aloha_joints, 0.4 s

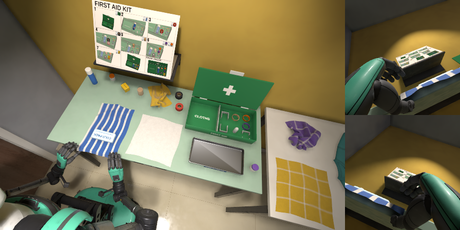R joints 30 44 -96 86 -111 -88 149, 388 -106 10, 90 42 -11, 10 4 99, 57, tips 15 11 124, 21 83 125, 4 83 125, -13 83 122, -27 82 111. L joints -6 33 -43 86 32 68 -14, 385 109 9, 90 -41 -10, -9 4 -100, 57, tips 15 -11 125, 21 -82 126, 4 -83 125, -13 -83 122, -28 -86 109. Torso joints 269. Base. Camera 195 -456 1019, 48 7 -87, 23 -97 5
[-0.111, 0.582, -0.750, 1.505, 0.566, 1.182, -0.244, 0.60, 0.015, -0.011, 0.125, 0.021, -0.082, 0.126, 0.004, -0.083, 0.125, -0.013, -0.083, 0.122, -0.028, -0.086, 0.109, 0.525, 0.770, -1.672, 1.507, -1.936, -1.531, 2.608, 0.59, 0.015, 0.011, 0.124, 0.021, 0.083, 0.125, 0.004, 0.083, 0.125, -0.013, 0.083, 0.122, -0.027, 0.082, 0.111, 0.269, 0.000, 0.000, 0.000]

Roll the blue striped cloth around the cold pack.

[-0.109, 0.581, -0.749, 1.504, 0.566, 1.180, -0.244, 0.50, 0.015, -0.016, 0.125, 0.021, -0.077, 0.126, 0.004, -0.078, 0.125, -0.013, -0.078, 0.122, -0.028, -0.082, 0.109, 0.526, 0.772, -1.671, 1.510, -1.935, -1.529, 2.608, 0.50, 0.015, 0.016, 0.124, 0.021, 0.078, 0.125, 0.004, 0.078, 0.125, -0.013, 0.078, 0.122, -0.028, 0.086, 0.109, 0.269, 0.000, 0.000, 0.000]
